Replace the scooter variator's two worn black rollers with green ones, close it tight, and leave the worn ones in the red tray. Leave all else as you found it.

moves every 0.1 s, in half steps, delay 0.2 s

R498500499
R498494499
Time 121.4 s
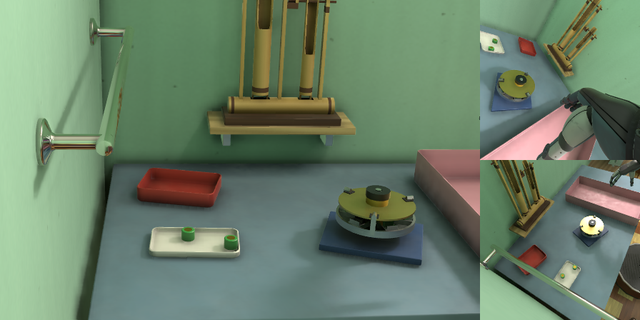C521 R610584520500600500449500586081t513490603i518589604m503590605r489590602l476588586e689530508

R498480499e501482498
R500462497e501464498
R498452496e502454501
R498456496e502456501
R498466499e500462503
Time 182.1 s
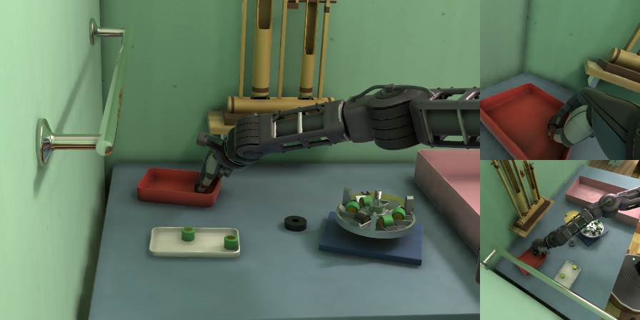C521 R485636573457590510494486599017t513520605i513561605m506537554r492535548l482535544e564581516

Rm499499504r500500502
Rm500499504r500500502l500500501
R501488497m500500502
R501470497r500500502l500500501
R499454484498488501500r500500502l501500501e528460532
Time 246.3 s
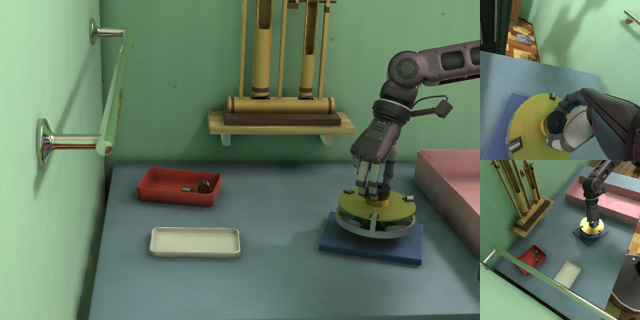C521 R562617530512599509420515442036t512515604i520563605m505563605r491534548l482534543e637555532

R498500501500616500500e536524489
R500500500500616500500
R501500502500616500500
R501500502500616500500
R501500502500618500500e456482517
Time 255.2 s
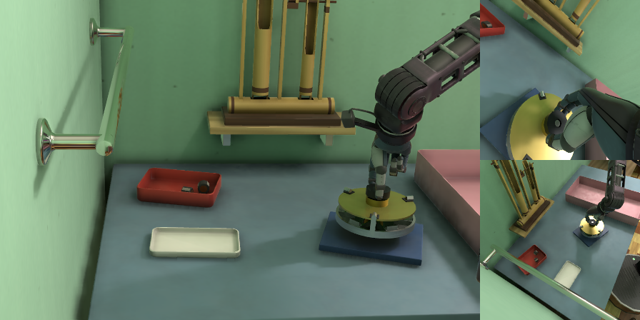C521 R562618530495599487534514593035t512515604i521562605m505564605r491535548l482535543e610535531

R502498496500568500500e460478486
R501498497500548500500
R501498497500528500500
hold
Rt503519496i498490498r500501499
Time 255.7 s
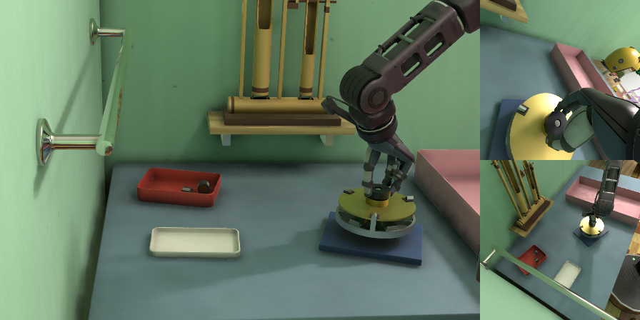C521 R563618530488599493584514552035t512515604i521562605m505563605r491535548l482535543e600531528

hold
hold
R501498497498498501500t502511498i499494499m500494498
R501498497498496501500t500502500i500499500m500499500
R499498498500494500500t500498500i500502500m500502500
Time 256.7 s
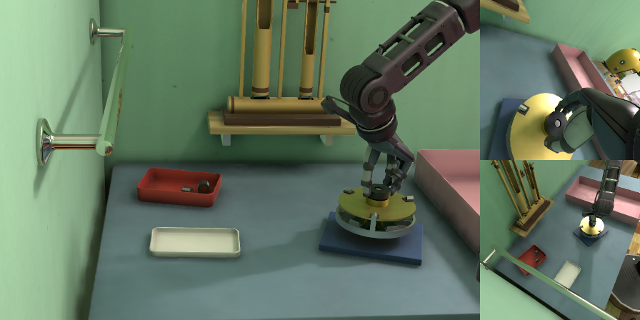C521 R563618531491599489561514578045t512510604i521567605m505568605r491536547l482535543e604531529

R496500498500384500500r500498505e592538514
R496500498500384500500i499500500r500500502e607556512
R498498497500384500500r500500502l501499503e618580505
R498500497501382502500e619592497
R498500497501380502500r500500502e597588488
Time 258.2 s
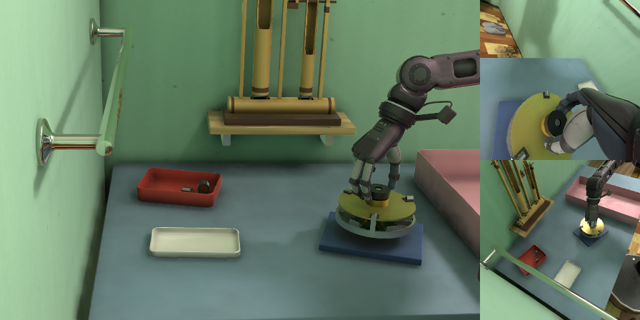C521 R563618530511599510428515432045t512510604i520568605m505568605r492534555l482533550e634557533

R501500497501380502500e421472511
R501500497500382500500e414450503
R502498499500382500500e406420491
R502498499502382499500e409416480
R503498501503382501500e419424474
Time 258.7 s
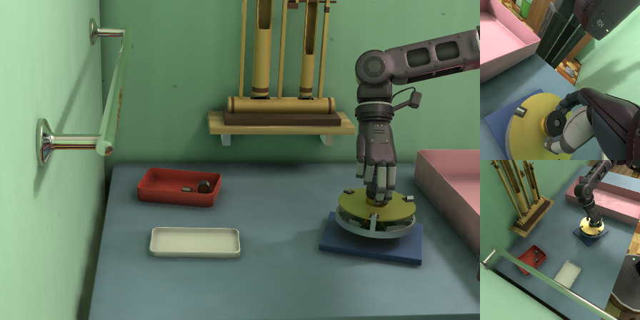C521 R562618530495599513533514407045t512510604i520568605m505568605r492534555l482533550e613547534

R503498501500394500500e440448477
R503498501500412500500e460466483
R502500499500432500500
R499498498500452500500
R499498498500474500500e492494495
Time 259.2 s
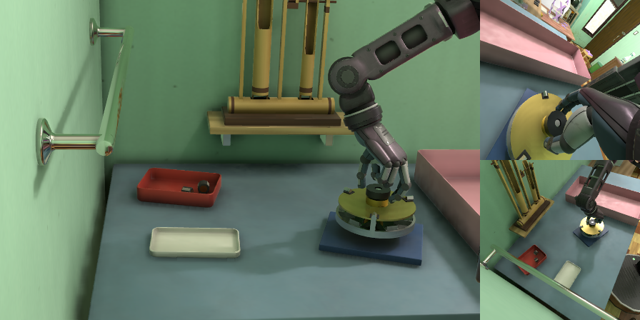C521 R563618530487599506590514459045t512510604i520568605m505568605r492534555l482533550e600534530

R499500498500490500500
R500500496
hold
R501498497
Rt500510500i500491500m500490500
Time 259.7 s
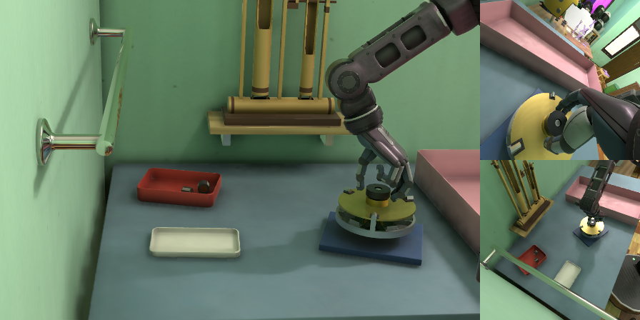C521 R563618530486599504596514475045t512510604i520568605m505568605r492534555l482533550e599533529

Rt501504500i500498500m500498500
Ri500498500m500498500
Rt501505499i500497499m500497499
Rt501512498i500493499m500493498r500500498l500501498
Rt501518496i499490498m500490497l501500498
R501500497500518500500r500500497l501500498
R501500497500560500500t501518496i499490498l501500498
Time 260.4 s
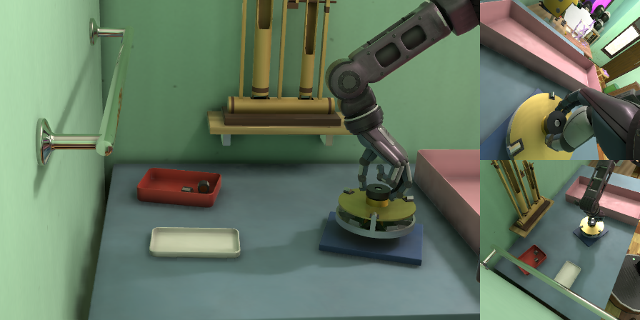C521 R563618530486599504596514475036t512515604i520564605m505564605r492534554l482533548e599533529

R500498496500600500500m499491498r500500498
R498498497500616500500r500500498l500500498
R497500495500618500500e560536519
R497500495500618500500t503518497r500500498l500500498e582552521
R498498497500620500500e594558516
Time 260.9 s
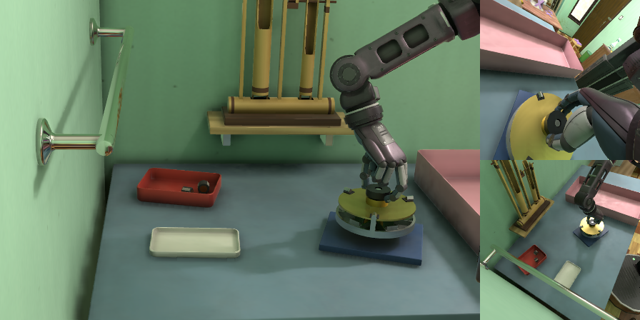C521 R563618530493599512549514414035t512515604i520563605m505563605r492533551l482533546e607539532

R496498498502620499500t502518496r500501498l500501498e595560507
R496500498502620499500e599558498
R497500499500620500500e592550491
R498498501500620500500
R498500501500620500500r500501499l500501499e574524481
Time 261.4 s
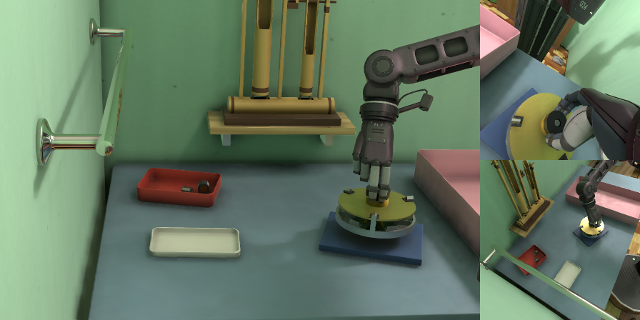C521 R562618530508599512449514415035t513515604i520563605m505563605r492534548l482534543e630553534

R498500501500620500500
R500500500500616500500
R500500500500614500500
R500500500500614500500r499501499
R500500500500616500500
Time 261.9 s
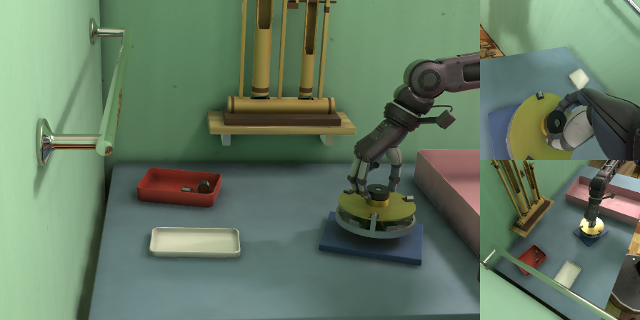C521 R563618530514599501402514490035t513516604i520564605m505563605r492535548l482535543e644557529

R500500500500618500500
R500500500500618500500
R500500500500614500500
R499500498499608498500e422464519
R501500497499610498500e398418511
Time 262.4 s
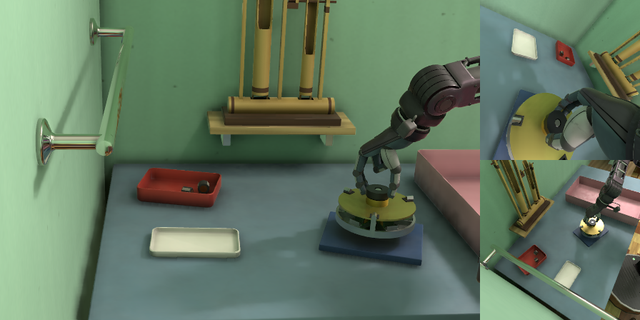C521 R563618530508599488440514579035t512516604i520563605m505563605r491536547l482535542e637556532

R502500499501616497500e382390498
R504498500501622497500e380400484
R503498498501620497500e399430480
R503498498500608500500e420456480
R503498498500592500500e440466481
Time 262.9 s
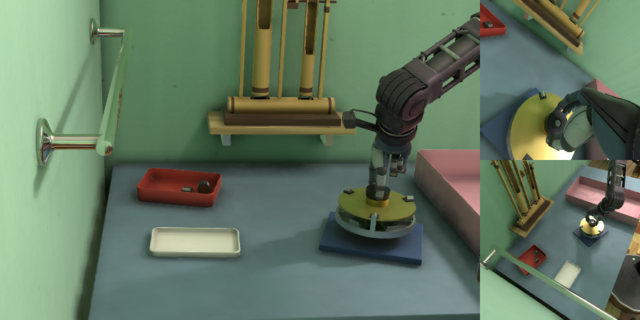C521 R563618530493599487544514589035t512516604i520563605m505563605r491536547l482535542e610536531

R501498497500568500500e459476484
R501498497500548500500
R501498497500528500500
hold
hold
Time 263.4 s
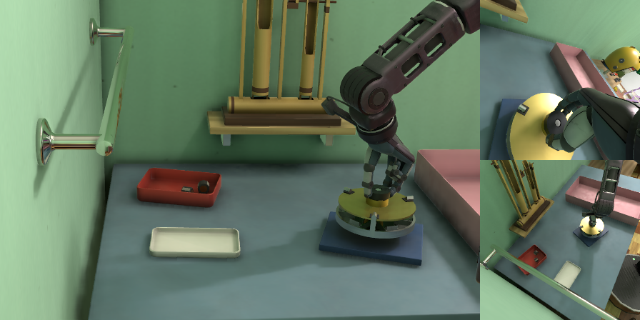C521 R563618530487599493583514553035t512515604i520563605m505563605r491536547l482535542e600531528

R499498498500498500500t502516497i498492499m501493498
R499498498500496500500t501507499i499497499m500497499
R501498497500492500500t500499500i500501500m500501500
R502498499500484500500t500497500i501503500m500502500
R500498500500448500500t500496500i501504500m500504500
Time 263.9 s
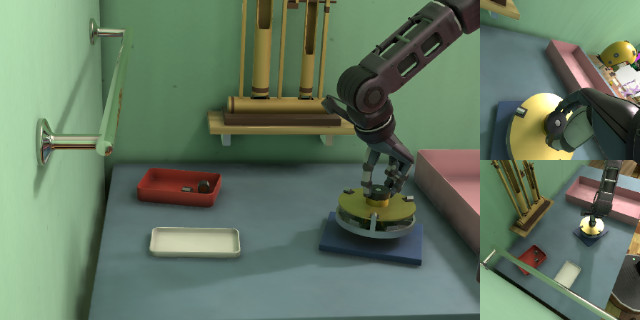C521 R563618530488599493583514553037t512514604i520564605m505564605r491536547l482535542e600531528

R498500501500410500500
R499500498500388500500t500498500i500501500e561514513
R498498497500386500500r500500501l500499501e580528517
R496498498501386502500i499500500r500498505l500498504
R496500498500386500500r500499504l500499503e605552511
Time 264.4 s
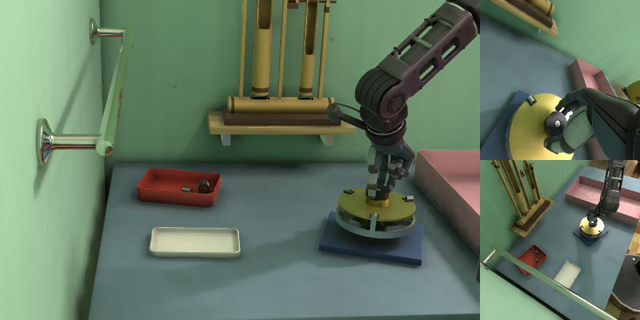C521 R563618530497599486525514596045t512510604i521568605m505568605r491536547l482535543e612534531

R497500495500386500500l501499505e617580508
R498500497500386500500r501498503e619594499
R499500498500386500500r501498503l501500503e601588490
R499498498500386500500e580572484
R499498498501386502500t500501500r500500501l500500501
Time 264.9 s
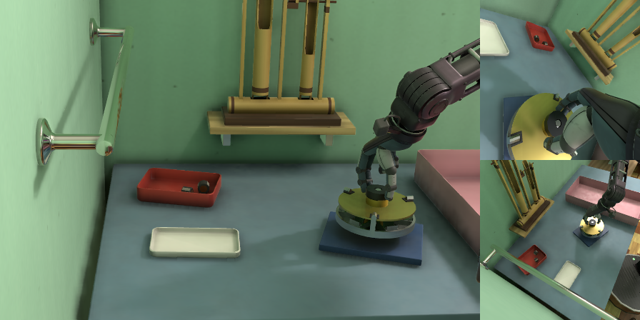C521 R562618530509599488440515578045t512510604i520568605m505568605r492533553l482533548e638552531

R498500497499388503500r500501501l500500501
R498500497500388500500
R499500498500390500500e485504507
R501500497500388500500r499500501
R501500494500386500500
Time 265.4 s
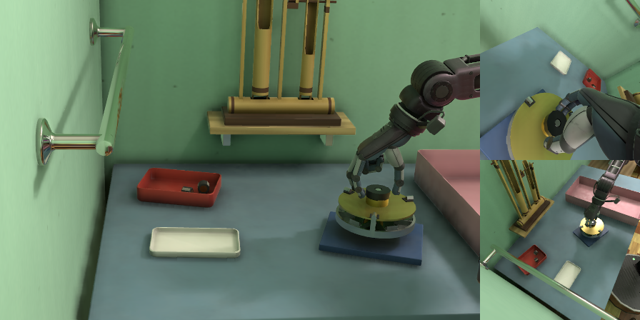C521 R563618530515599501401515492045t512511604i520568605m505568605r492533555l482533550e643557530

R500498496501384502500r500500501
R500498496500384500500
R500500496500384500500e432486516
R501500494500386500500
R501498497500398500500e433474507
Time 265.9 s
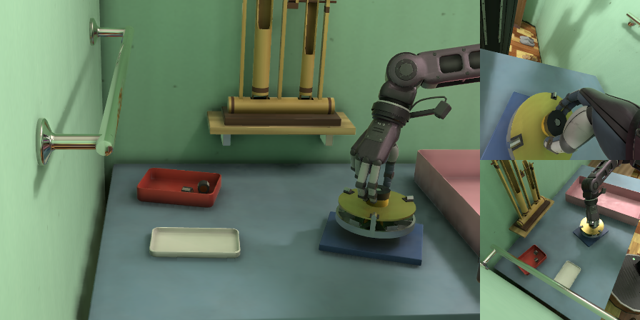C521 R563618530507599512453514413044t512511604i520568605m505568605r492533556l482533550e629556534

R502500499500414500500e439460501
R502498499500434500500e453456497
R502498499500454500500e463464495
R502498499502474499500
hold
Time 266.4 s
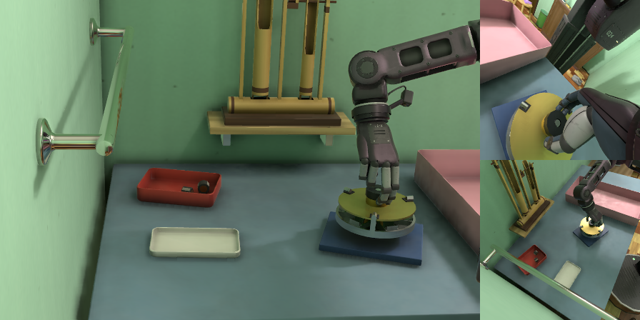C521 R563618530496599513527514405044t512511604i520568605m505568605r492533556l482533550e614548535

hold
Rt500504500i500496500m501496500
Rt500510500i500495500m501490500
Rt500505500m500495500
Rt500499500i500496501m500501500
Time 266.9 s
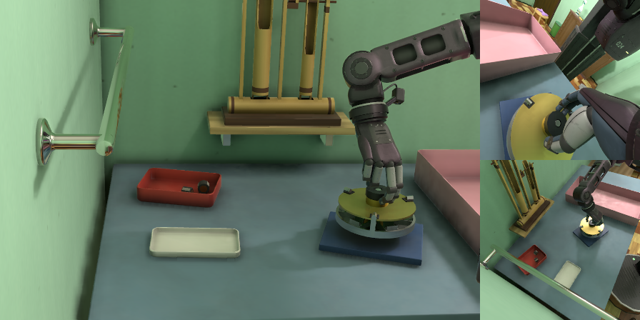C521 R563618530496599514535514407041t512513604i520566605m505566605r492533556l482533550e613547534

R499500498t500506499i500498500m500497499r500500499
Rt501514498i500496499m500493498r500500498l500500498
R499500498500502500500t501515497i499495499m500492498r500500497
R498500497500536500500t501513498l501500498
R498500497501582502500i499494499m499492498r500500498l501501498e545504500
R498500497501608502500t500514497m499491498r500500498e570516498
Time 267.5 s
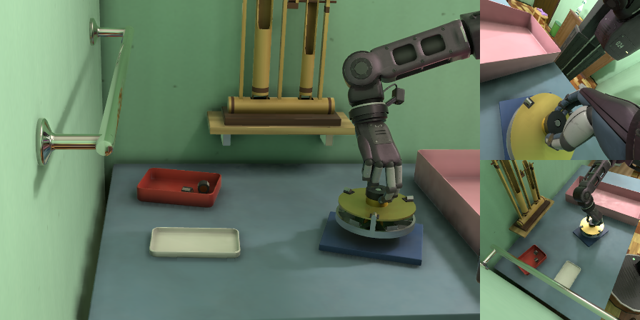C521 R563618530496599514532514406036t513515604i520564605m506564605r492533553l482533548e615547535

R496500498500614500500t500516497i499493499r500500498l500500498e581534496
R497500499500616500500t500513497i499494499m500492498r500500498l500500498e584542491
R497500499500618500500r500500498e586540485
R498500501500616500500t500515497r500500498l500500498
R498500501500618500500t500517497i499493499m500491498r500501498
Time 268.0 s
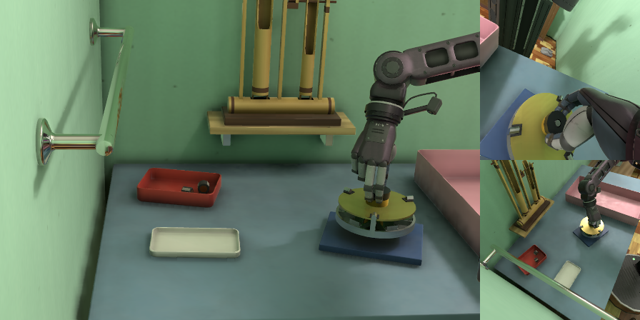C521 R563618530509599512442515420036t513515604i520563605m505564605r492533550l482534545e634554533

R498500501500614500500t501519496i499492499m500490497l500501498
R498500501500612500500
R498500501500614500500t501518496r499501499e520518494
R498500501500618500500m499489497
R499500503500618500500
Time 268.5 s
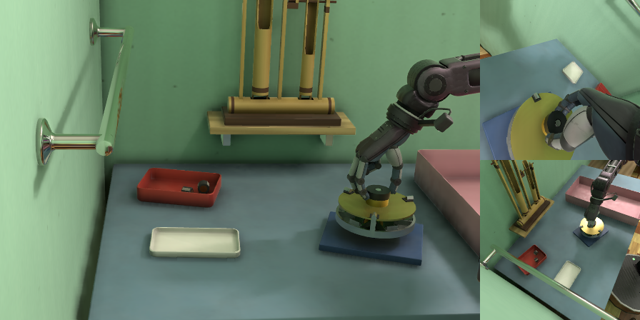C521 R563618530515599499401515506035t513516604i520563605m506564605r492534548l482535543e644558529

R499500503500618500500
R501500502502608499500e441482519
R501500502500596500500
R499502498500588500500t500515497i499493499m500491498r500501499e429446515
R501502497499596498500t500514497i499494499m500492498e403404505
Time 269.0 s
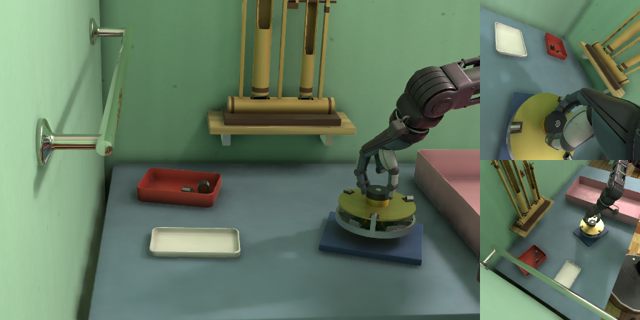C521 R562618530507599488451514586035t513516604i520563605m505564605r491535547l482535543e634556533

R503500501499608498500t501515497i499493499m500491498e385390491
R504500500501616497500t501517497i499492499m500490498r500501500e391412482
R503500498502618499500t501519496e404440481
R503500498500604500500t501517497i499493499m500491498e430466483
R502500496500586500500t501519496i499492499m500490498e451476487
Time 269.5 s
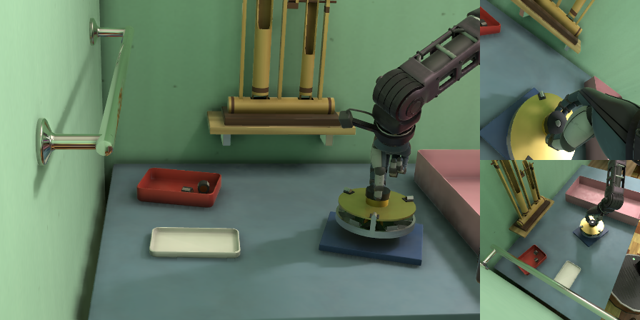C521 R562618530495599487538514591035t512515604i520563605m505563605r491536547l482535543e609535531

R502500496500562500500e462480486
R502500496500544500500t501517497i499494499m499492498
R500500496500524500500t501514497i499495499m499493498
Rt501517497i499494499m500492498
Rt501518496i499493498m500491497
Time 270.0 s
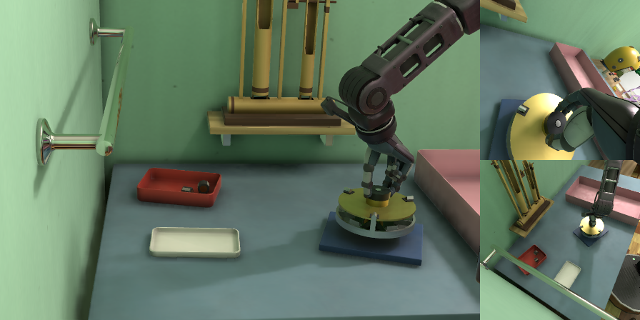C521 R563618530488599493584514553036t512515605i520563605m505563606r492536547l482535543e600531528

R501500497498500501500t501519495i499492498m500490497
Rt501519496
hold
Rt501511499i500496500m500495499
R501500497500498500500t500501500i500499500m500499500
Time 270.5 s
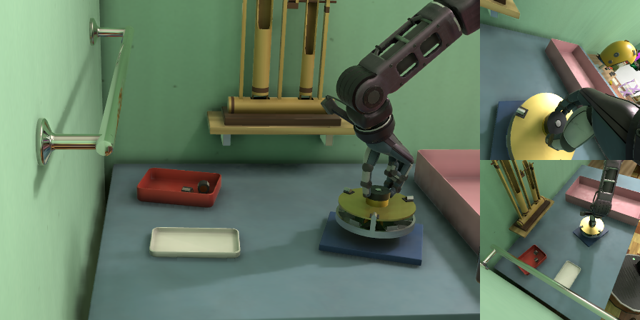C521 R563618530488599492585514551036t512515605i520563605m506563605r492536547l482535543e600532529

R501500497500494500500t500498500i500502500m500502500
R501500497500492500500t500496500i500504500m500504500
R499500498500472500500i500504500m500504500
R499500498501432502500
R499498498501400502500r500500501l500499502
R499498498500388500500r500498505l500498505e565516513
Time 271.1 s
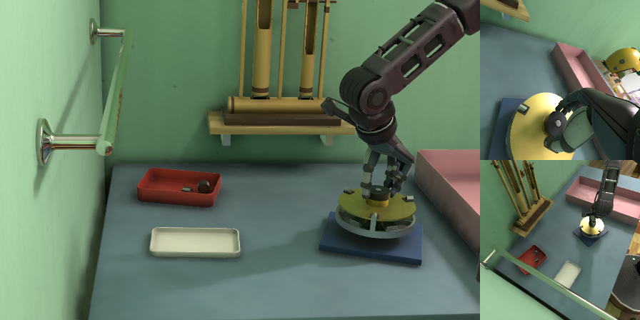C521 R563619530490599489570515570044t512511605i520567605m506568605r492536547l482535543e603531529

R497498499500388500500r500499503l500499503e582530516
R496498498500386500500r500499505e594540513
R496498498501386502500r500499504l500500501e605556508
R497500495501384502500e616578503
R498500497501386502500e611590495
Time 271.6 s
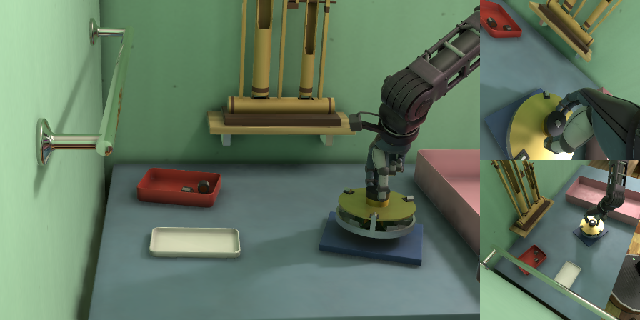C521 R562618530503599485478515596045t512510605i520567605m506568605r492534553l482533546e623539532

R499500498500386500500r500500501l501500501e592586488
R499500498500386500500r500500501l501500501e571568485
R499500498500388500500l500500501
R498500497501394502500l500500501
R498498497501406502500l500500501
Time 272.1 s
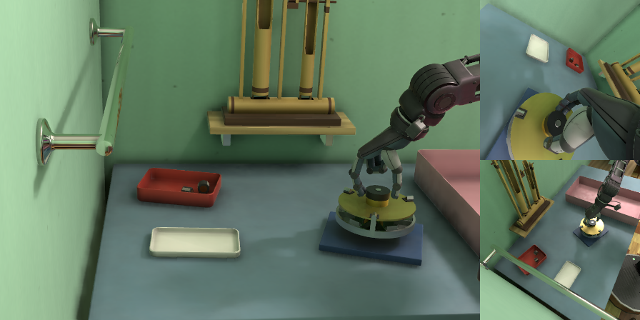C521 R563618530514599495407515534045t512510605i520567605m506568605r492534555l482533548e643557530

R499498498501426502500l500500501
R499498498501446502500l500500501
R500500496500464500500
R500500496500482500500
hold
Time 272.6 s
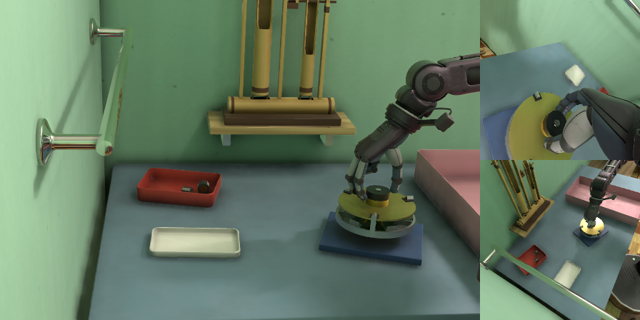C521 R562618530513599503404514475045t512510605i520567605m506568605r492534555l482533550e642557530

hold
Rt500504500i500497500m500496500
Rt500512500i500488500m500488500
Rm500488500
Rt500503499i500499500m500499499
Rt502519495i498494498m499493496r500500498l501500499
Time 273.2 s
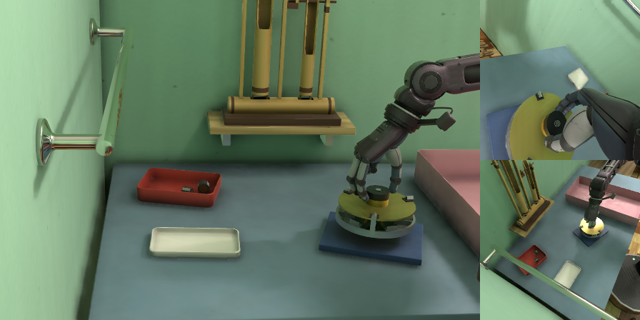C521 R562618530513599504405514473037t512514605i521562606m506563606r492534555l482533550e642557530

Rt503534488i498486496m499486494l501500498
Rt504539485i498482495m499482493r500500497
R499500498501526497500t504537485i498481495l500500498
R500500500501558497500t505538484i498479494m500480493r500500498l500500498
R500500500502578499500r500500498
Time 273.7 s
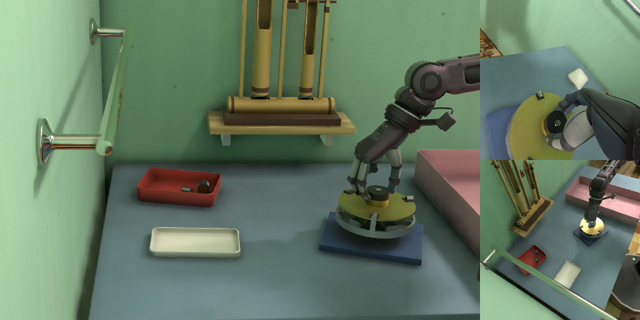C521 R562618530513599504404514474034t512516604i520563605m505563605r492534553l482533548e642557530

R500500500500584500500t505538484r500500498l501501498
R500500500500584500500
R500500500500584500500t506538484i496479494r500500498l500500498
R500500500500570500500
R500498500499554498500
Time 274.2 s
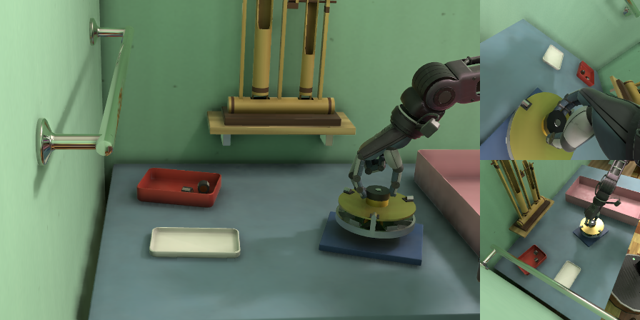C521 R563618530513599494409514540034t511516604i522563605m507563605r492534550l483534545e643558530

R500500500499544498500r500501498l500501499
R499500498499540498500
R499498498500538500500
R500500500500538500500
R500500500499540498500e474488507
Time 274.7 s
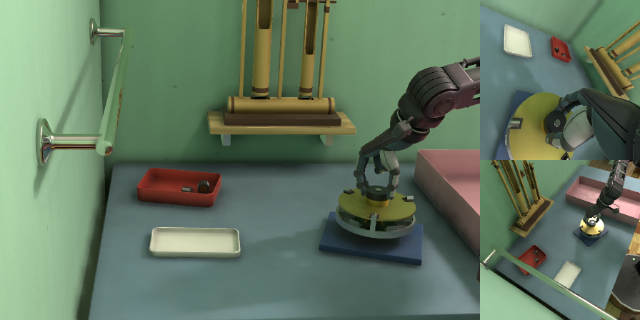C521 R563618530508599489439514578034t513516605i520563605m506563605r492534548l482534543e638557532

R500498500499540498500r499501499
R499498498499540498500
R499500498500538500500e468484506
R499500498500540500500e466468506
R502500499499540498500e461456502
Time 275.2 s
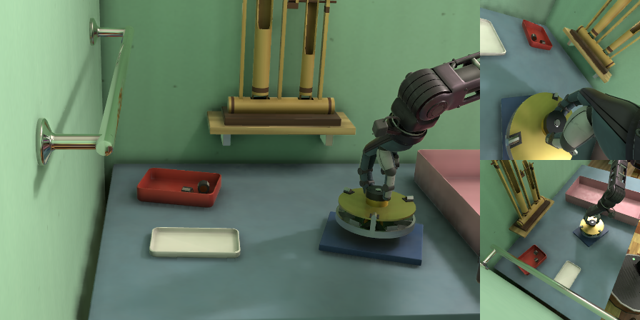C521 R562618530504599486469514594034t510516604i520562605m507563605r491535547l482535543e631554533

R502500499499532498500t511539483r500501500l500501500e469462501
R499500498500494500500e507508500
Rt515539483m497479492
R502498499
hold
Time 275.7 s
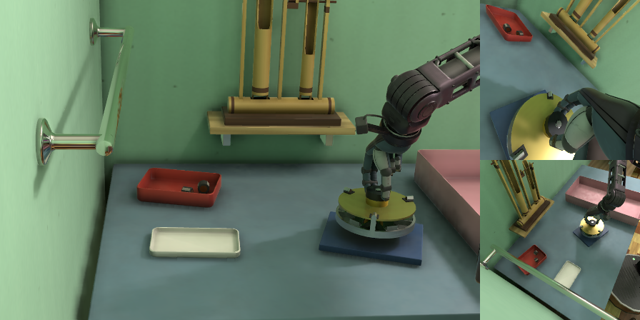C521 R562618530502599487479514597034t508516604i521561605m506562605r491536547l482535543e628551534

hold
Rt511532489i498485496m499485495
Rt504511498i499495499m500495499
Rt500499500i500501500m500501500
Rt500497500i500503500m500503500
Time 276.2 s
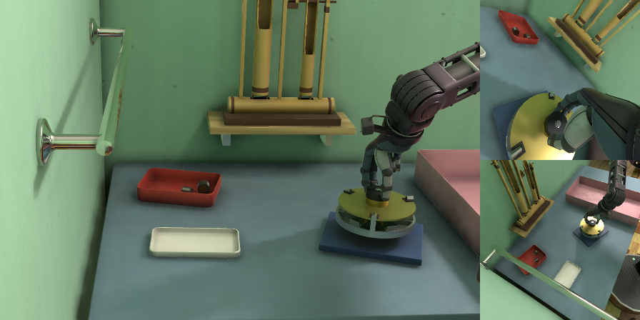C521 R562618530502599486479514597035t509515604i521562605m505563605r491536547l482535543e628551534

Rt500496500i500505500m500505500
Rt502488499i499513500m500512500r500498502l500499503
Rt503492500i499509500m500508500r500497503
Rt503497500i499503500m500503500r500500504l500499503
R499498498m500498500r500500503
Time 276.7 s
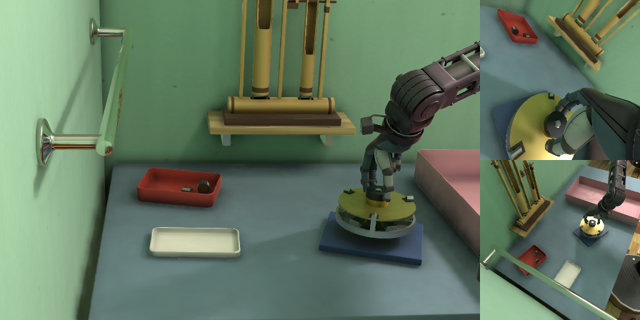C521 R562618530502599486479514597056t510505604i520573605m505573605r491534549l481535545e628551534

R501482497500494500500t501502500l501498503
R501460494500484500500r500500502
R510432482500472500500r500500502l501499502e543480486
R518418472500464500500l500500502e554476480
R518428472500468500500r500500502e547480481
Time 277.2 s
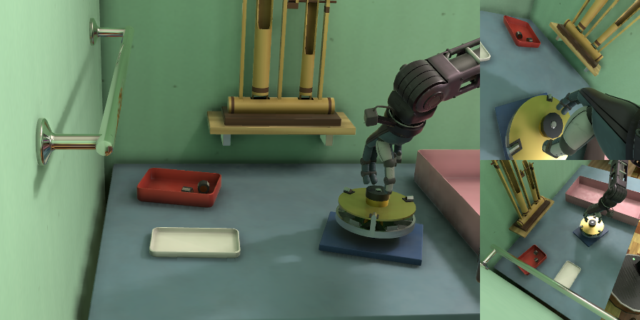C521 R563611529504599486469514594053t512506604i520572605m505572605r491534553l482533549e632549532

R513450480500478500500e533488486
R503476491500488500500
R500492496
hold
hold
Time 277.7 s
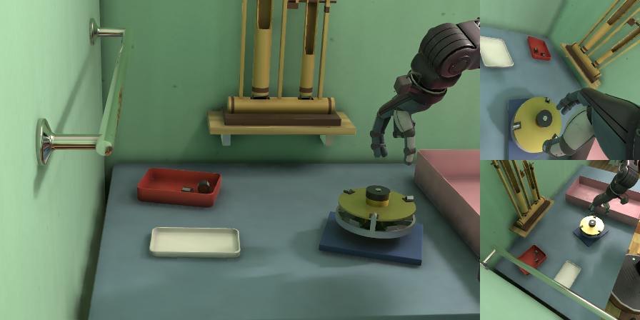C521 R566600525506599487453514587053t512506604i520572605m505572605r491534555l482533550e640546529

hold
hold
hold
hold
hold
